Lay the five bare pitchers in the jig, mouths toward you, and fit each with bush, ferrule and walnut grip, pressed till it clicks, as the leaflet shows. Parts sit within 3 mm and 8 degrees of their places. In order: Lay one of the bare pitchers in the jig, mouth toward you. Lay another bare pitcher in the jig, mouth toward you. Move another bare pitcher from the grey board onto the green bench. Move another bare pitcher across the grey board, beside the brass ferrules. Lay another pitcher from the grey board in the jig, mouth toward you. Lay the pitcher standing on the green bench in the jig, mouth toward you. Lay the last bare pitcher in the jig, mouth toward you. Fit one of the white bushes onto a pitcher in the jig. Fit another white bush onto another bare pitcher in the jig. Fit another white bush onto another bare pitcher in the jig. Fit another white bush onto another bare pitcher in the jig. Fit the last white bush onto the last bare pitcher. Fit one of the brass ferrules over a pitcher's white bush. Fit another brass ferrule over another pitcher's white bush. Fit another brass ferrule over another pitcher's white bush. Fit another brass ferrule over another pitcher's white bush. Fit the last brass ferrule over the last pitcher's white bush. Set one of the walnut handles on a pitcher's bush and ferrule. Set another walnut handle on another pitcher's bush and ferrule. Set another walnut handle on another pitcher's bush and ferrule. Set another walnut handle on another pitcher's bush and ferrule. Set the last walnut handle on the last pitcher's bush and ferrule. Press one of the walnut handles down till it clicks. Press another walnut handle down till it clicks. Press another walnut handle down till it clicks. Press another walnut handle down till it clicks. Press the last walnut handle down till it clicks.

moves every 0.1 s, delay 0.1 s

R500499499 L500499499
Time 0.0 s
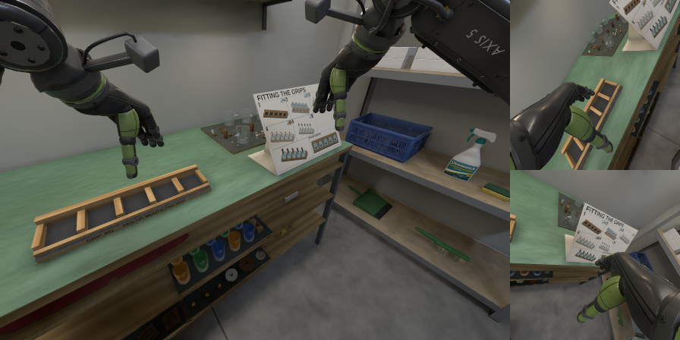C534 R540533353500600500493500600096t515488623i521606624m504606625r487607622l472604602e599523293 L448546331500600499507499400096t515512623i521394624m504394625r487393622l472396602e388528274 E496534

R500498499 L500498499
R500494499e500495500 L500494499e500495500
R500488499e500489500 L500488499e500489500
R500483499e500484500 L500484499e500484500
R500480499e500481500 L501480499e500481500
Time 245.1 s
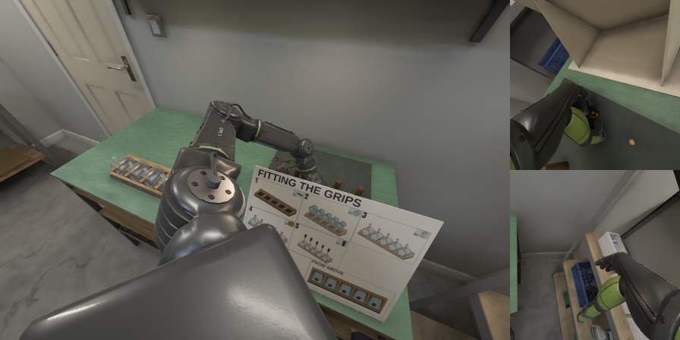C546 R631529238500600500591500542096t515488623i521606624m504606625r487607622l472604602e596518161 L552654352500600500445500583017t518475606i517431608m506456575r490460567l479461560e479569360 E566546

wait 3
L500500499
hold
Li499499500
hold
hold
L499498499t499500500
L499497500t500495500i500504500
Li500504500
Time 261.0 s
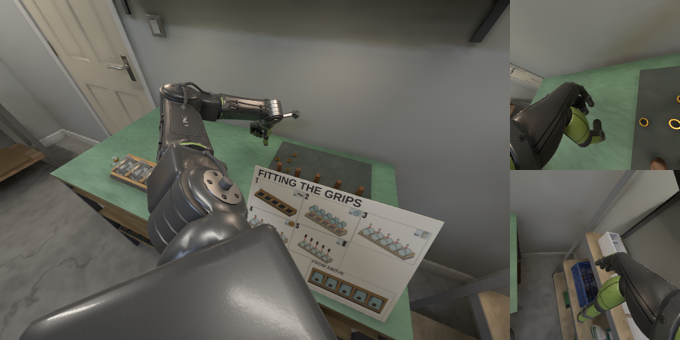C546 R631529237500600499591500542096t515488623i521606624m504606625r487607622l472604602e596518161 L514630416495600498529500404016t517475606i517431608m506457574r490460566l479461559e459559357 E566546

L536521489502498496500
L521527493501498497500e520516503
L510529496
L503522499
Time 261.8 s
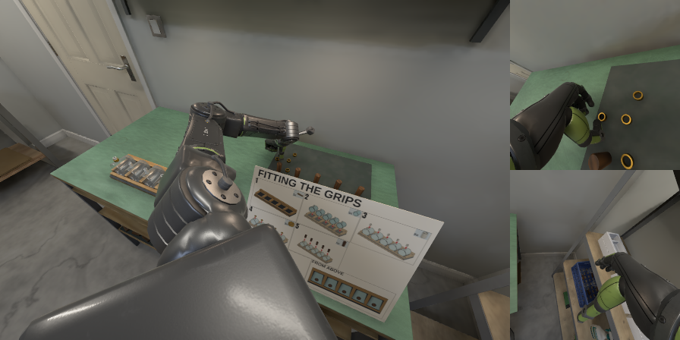C546 R631529237500600500591500542096t515488623i521606624m504606625r487607622l472604602e596518161 L526646414500600500532500405016t517475606i517431608m506457574r490460566l479461559e469569359 E566546

hold
hold
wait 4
L498498499
hold
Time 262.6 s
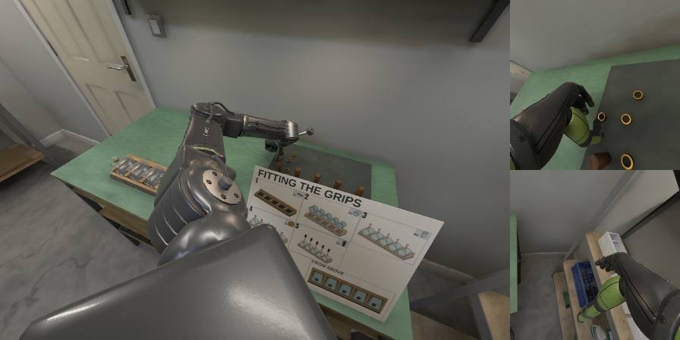C546 R631529237500600500591500542096t515488623i521606624m504606625r487607622l472604602e596518161 L525646414500600500532500405016t517475606i517431608m506457574r490460566l479461559e469569359 E566546

hold
hold
L499505498
L499511498
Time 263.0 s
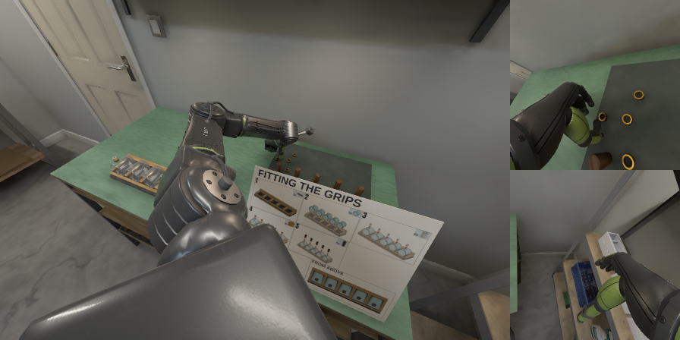C546 R631529237500600500591500542096t515488623i521606624m504606625r487607622l472604602e596518161 L525647413500600500532500405016t517475606i517431608m506457574r490460566l479461559e469569359 E566546

L499513498
L499511498
L499509499
L500506499
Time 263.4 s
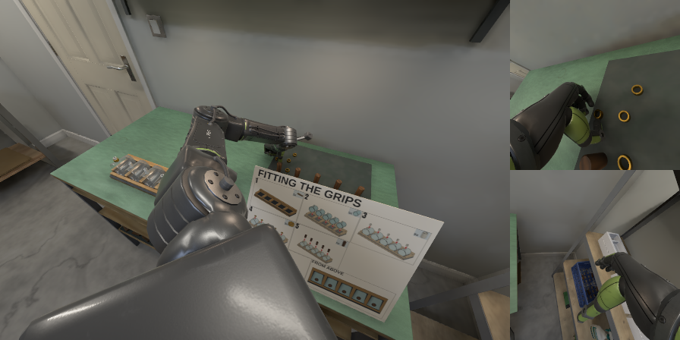C546 R631529238500600500591500542096t515488623i521606624m504606625r487607622l472604602e596518161 L525653413500600500532500405016t517475606i517431608m506457574r490460566l479461559e470571358 E566546

L500503498
hold
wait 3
L500498498
L502497497t501495500i501505500
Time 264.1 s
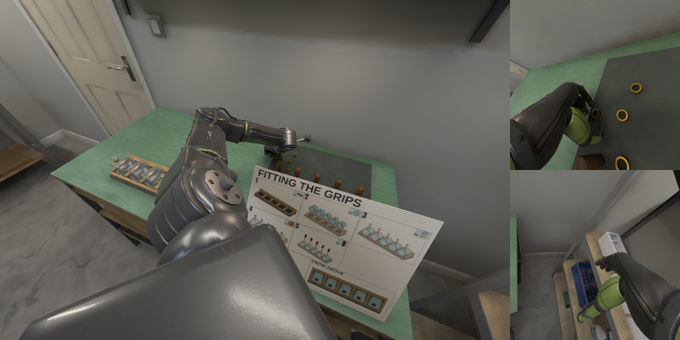C546 R631529237500600500591500542096t515488623i521606624m504606625r487607622l472604602e596518161 L525654413500600500532500405016t517475606i517431608m506457574r490460566l479461559e471572358 E566546

hold
Li501505500
Lt500498500i500505500
Li500505500
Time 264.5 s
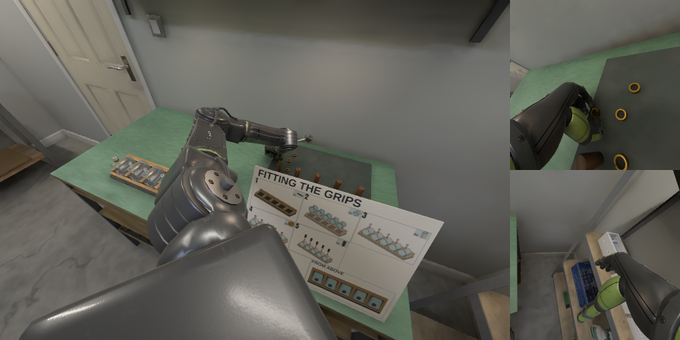C546 R631529238500600500591500542096t515488623i521606624m504606625r487607622l472604602e596518161 L525654413500600500532500405009t518470606i518436608m506457574r490460566l479461559e471572358 E566546

Lt500498500i501505500
Lt500501499i500501499
Lt500498498i500502498m500500498r500500499l500500499
Lt500496497i500504497m500500497r500500497l500500497
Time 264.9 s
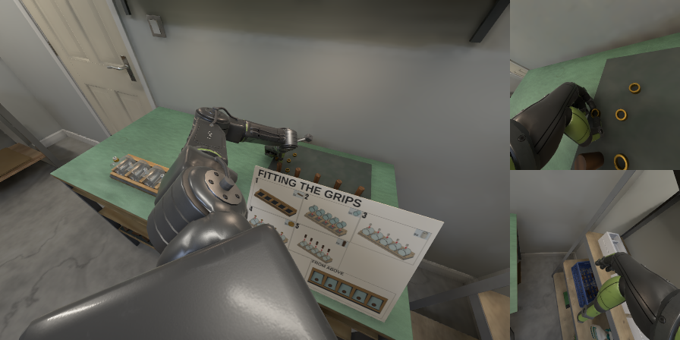C546 R631529238500600500591500542096t515488623i521606624m504606625r487607622l472604602e596518161 L525654413500600500532500405008t517471606i518439608m506457574r490460566l479461559e471572358 E566546

Li501504498m500500497l501500497
Lt500496499i501506498m500500497r500500497
Lm500500497r500500497l501499498
Lm500500497l500500498
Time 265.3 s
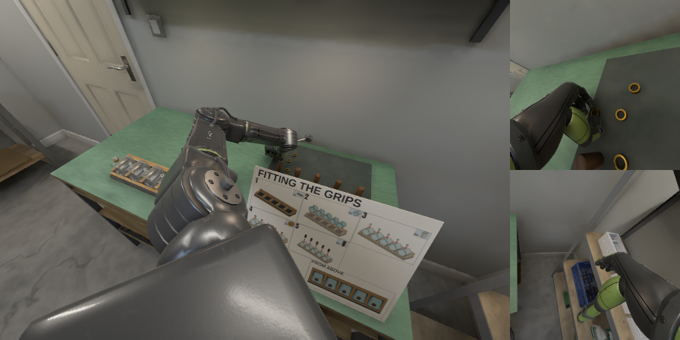C546 R631529237500600500591500542096t515488623i521606624m504606625r487607622l472604602e596518161 L525654413500600500532500405006t518468606i518439608m506457570r490460562l479461556e471572358 E566546

L499497499m500500497r500500497l500500498
L499488498m500500497r500499497l500500498
L500477499
L499463499m500500497r500499498l500499498
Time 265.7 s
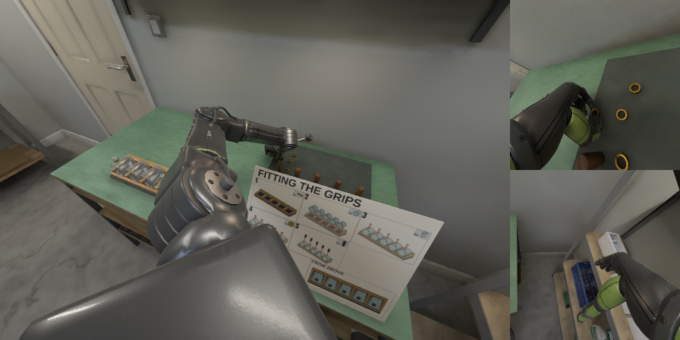C546 R631529237500600499591500542096t515488623i521606624m504606625r487607622l472604602e596518161 L525651412500600500532500405006t518468606i518439608m506456566r490459559l479460553e469570358 E566546

L498451499
L495444498500499501500
L489442497500498503500m500499499r500499499l500499499
L477447495501497507500
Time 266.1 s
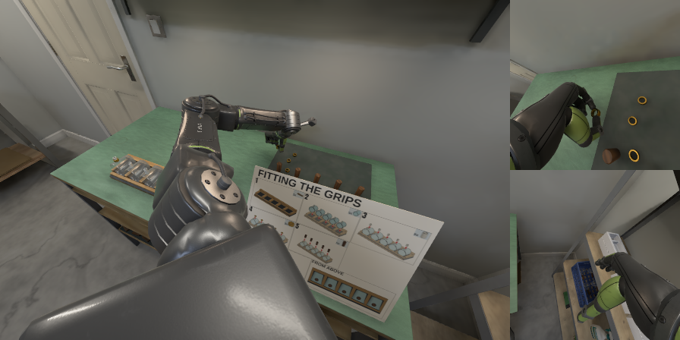C546 R631529237500600499591500542096t515488623i521606624m504606625r487607622l472604602e596518161 L524629412499600500533501406006t518468606i518439608m506456564r490459557l478459552e463562358 E566546

L465454493501495510500
L456463491502492513500m500499499r499499499
L450469490502491515500
L447473490502490515500
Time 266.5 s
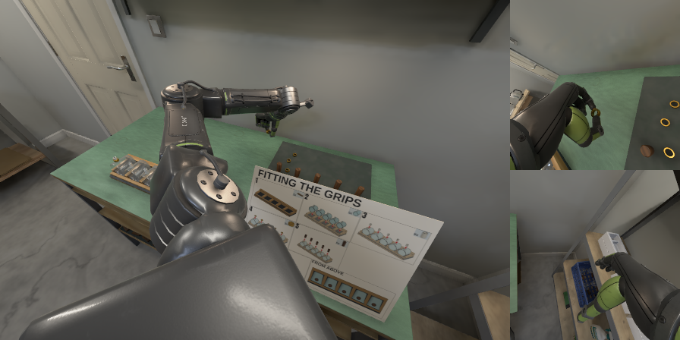C546 R631529237500600500591500542096t515488623i521606624m504606625r487607622l472604602e596518161 L508611410483598502541509409006t518468606i518439608m506455563r490458556l478458551e454554356 E566546

L446476490503490514500
L445480489504489512500e477483488
L443482489504488510500e475483485
L442485489505487508500
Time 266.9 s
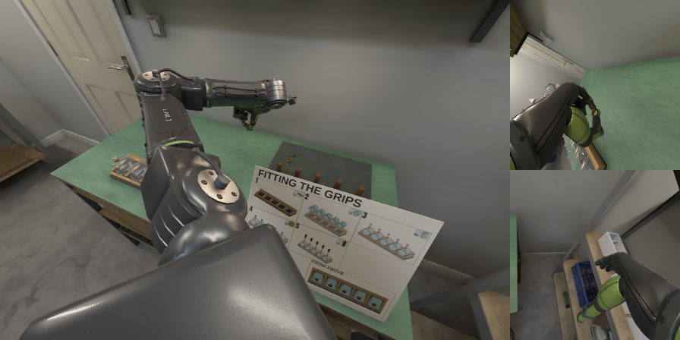C546 R631529238500600500591500542096t515488623i521606624m504606625r487607622l472604602e596518161 L483601405464593503551522417006t518468606i518439608m506455562r489457556l478458551e443545350 E566546

L442488488506486506500
L442490487507486505500
L441493487507485503500
L441497487507484501500
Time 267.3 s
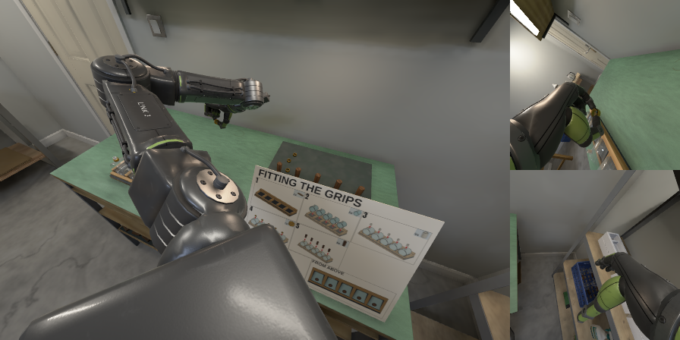C546 R631529238500600500591500542096t515488623i521606624m504606625r487607622l472604602e596518161 L457596400456590504565535432006t518468606i518439608m506455562r489457556l478458551e433535340 E566546

L440500486507483499500e478489475
L440503486507482496500
L441506486507481494500
L441509486507480494500
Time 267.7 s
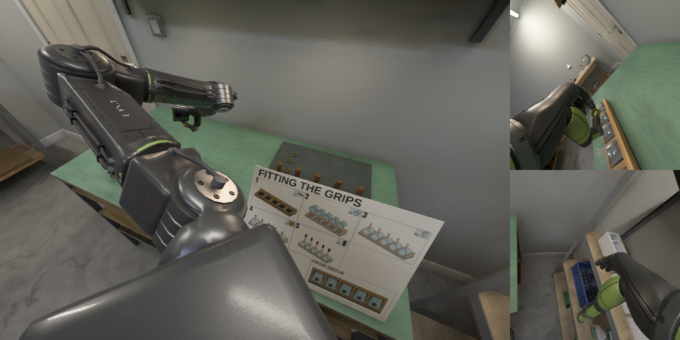C546 R631529238500600500591500542096t515488623i521606624m504606625r487607622l472604602e596518161 L431597395459591502581538456006t518468606i518439608m506455562r489457556l478458551e424531329 E566546

L442512486506480492500
L443515486505479490500
L445518486505478488500
L447520486504479487500e486517485
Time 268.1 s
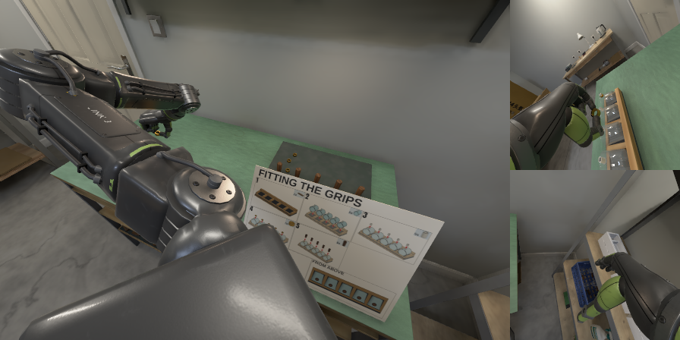C546 R631529238500600500591500542096t515488623i521606624m504606625r487607622l472604602e596518161 L406604389472596499595528488006t518468606i518439608m506455562r489457556l478458551e417533320 E566546

L449521486503479487500
L455519488503481488500
L462516490503484490500
L470513491503487492500
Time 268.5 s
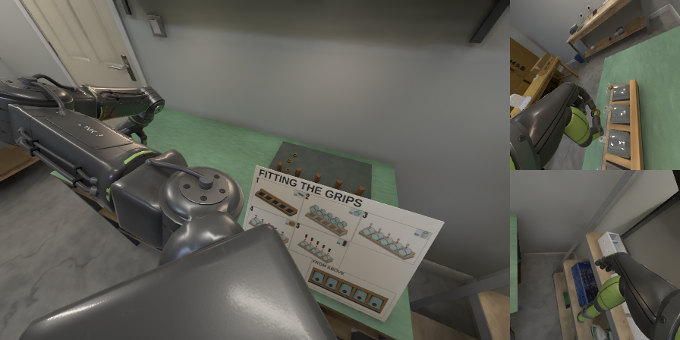C546 R631529238500600500591500542096t515488623i521606624m504606625r487607622l472604602e597518161 L385613383491600498598509518006t518468606i518439608m506455562r489457556l478458551e414542317 E566546

L477511492502490494500
L486510495501494496500
L495509498
L499506500500499500500
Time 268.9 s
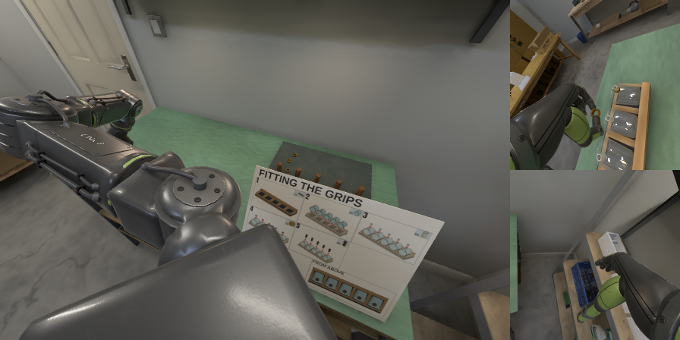C546 R632529238500600500591500542096t515488623i521606624m504606625r487607622l472604602e597518161 L377619381500600500595500531006t518468606i518439608m506455562r489457556l478458551e413546317 E566546

L500502500
L501500499
hold
hold
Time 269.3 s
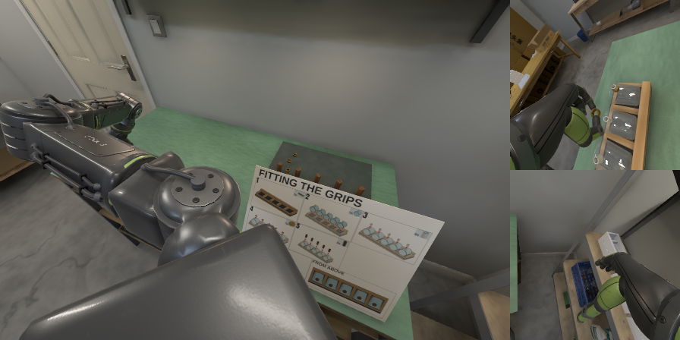C546 R631529238500600500591500542096t515488623i521606624m504606625r487607622l472604602e596518161 L376621381500600500595500532006t518468606i518439608m506455562r489457556l478458551e413547317 E566546

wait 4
L502499500
hold
hold
hold
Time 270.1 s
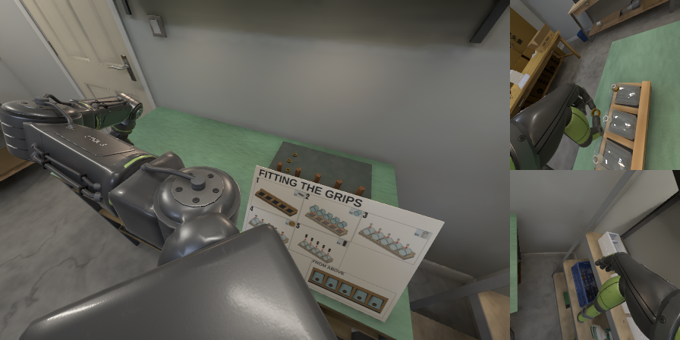C546 R631529238500600500591500542096t515488623i521606624m504606625r487607622l472604602e597518161 L377621381500600500595500532006t518468606i518439608m506455562r489457556l478458551e413547317 E566546

L502500500497500502500i501507496
L503501501494500504500
L504502502492500505500
L504504502490500506500
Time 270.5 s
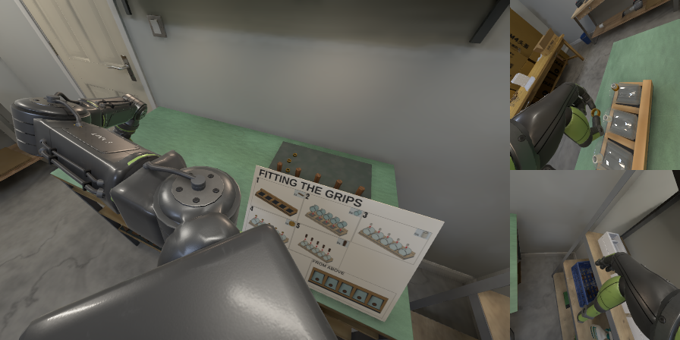C546 R631529238500600500591500542096t515488623i521606624m504606625r487607622l472604602e597518161 L377622381496600492595507531006t518468606i518439608m506455562r489457556l478458551e416548322 E566546

L504503502490500507500
L504503502491500506500
L503504501493500504500
L502505500495500503500
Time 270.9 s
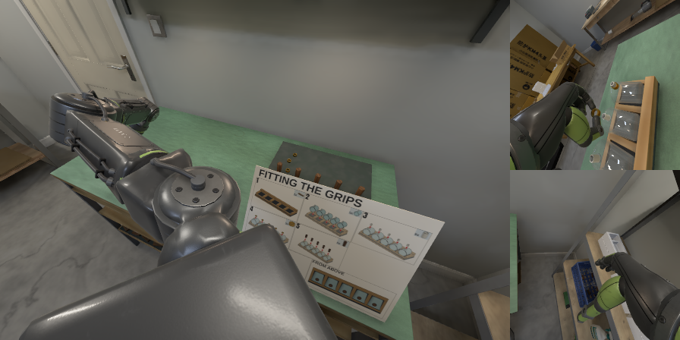C546 R631529238500600500591500542096t515488623i521606624m504606625r487607622l472604602e596518161 L378624382488597479594519530006t518468606i518439608m506455562r489457556l478458551e421550330 E566546

L501506500
L501506500
L501503499
hold
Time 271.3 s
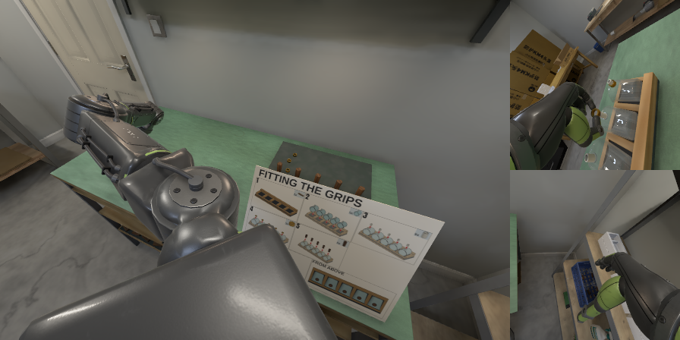C546 R632529237500600500591500542096t515488623i521606624m504606625r487607622l472604602e596518161 L378627382486596477593521529006t518468606i518439608m506455562r489457556l478458551e423552332 E566546

hold
L500499499
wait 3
L501499500
L501501501
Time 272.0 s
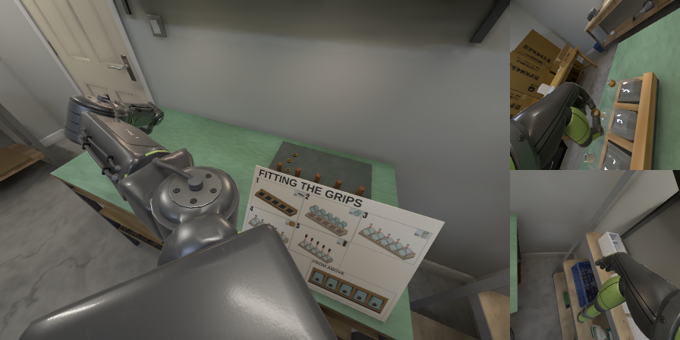C546 R632529237500600500591500542096t515488623i521606624m504606625r487607622l472604602e596518161 L378627382486596477593521529006t518468606i518439608m506455562r489457556l478458551e423552332 E566546

L500503500
L500503498
L499502497501500500500
L498502496504500498500
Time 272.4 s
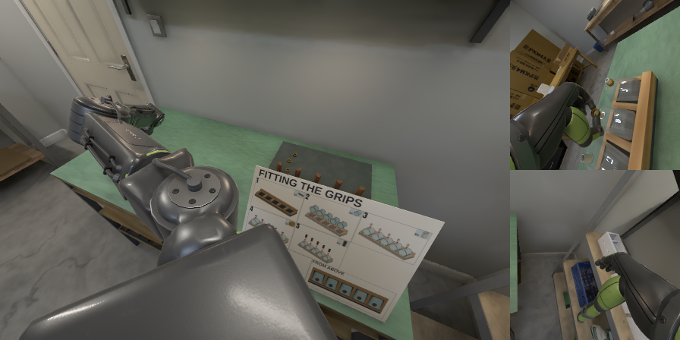C546 R632529237500600500591500542096t515488623i521606624m504606625r487607622l472604602e596518161 L378629382486596477593521530006t518468606i518439608m506455562r489457556l478458551e423553333 E566546

L499501495507500496500
L499500496510500495500
L499501498511500495500
L500502498509500495500
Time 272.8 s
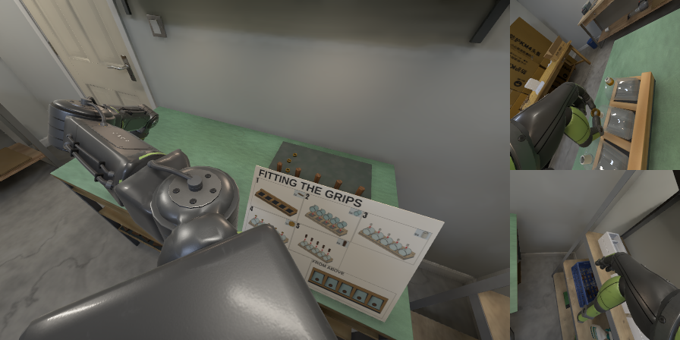C546 R632529237500600500591500542096t515488623i521606624m504606625r487607622l472604602e596518161 L377629381493599490594510531006t518468606i518439608m506455562r489457556l478458551e417552326 E566546

L500503498508500495500
L500499500498500502500
hold
hold
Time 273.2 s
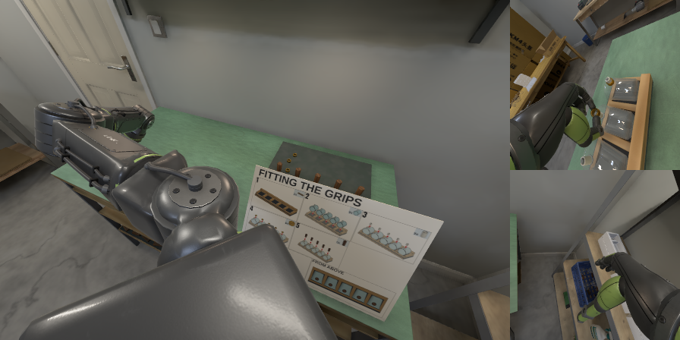C546 R631529238500600500591500542096t515488623i521606624m504606625r487607622l472604602e596518161 L377630382493599492594510531006t518468606i518439607m506455562r489457556l478458551e417551325 E566546

hold
hold
hold
L500494499501500499500
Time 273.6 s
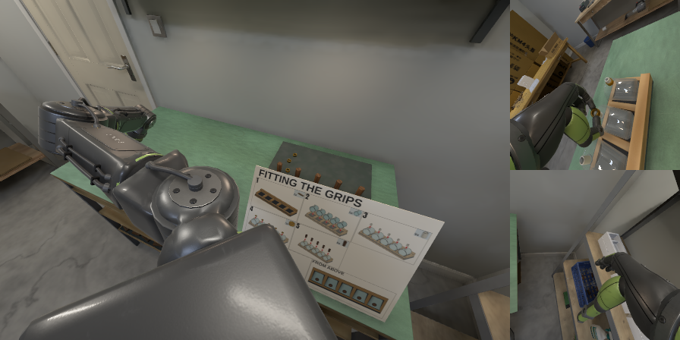C546 R631529238500600500591500542096t515488623i521606624m504606625r487607622l472604602e596518161 L377630381493599491594510531006t518468606i518439607m506455562r489457556l478458551e417551325 E566546

L501490500502500498500
L501490499503500498500
L502492499505500497500
L501494499505500497500
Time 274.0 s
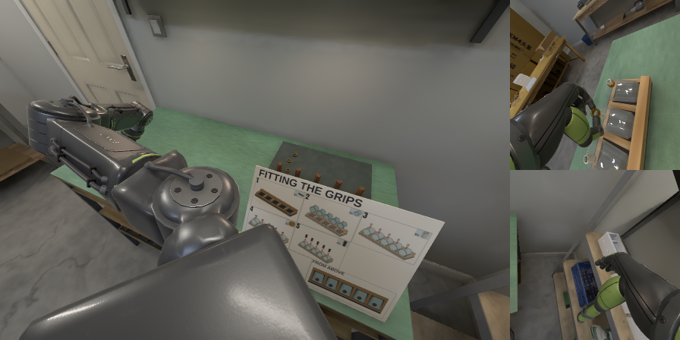C546 R631529238500600500591500542096t515488623i521606624m504606625r487607622l472604602e596518161 L378626381496600496595505532006t518468606i518439607m506455562r489457556l478458551e415549321 E566546

L500495499
L501497500501500499500
L501498500501500500500
hold
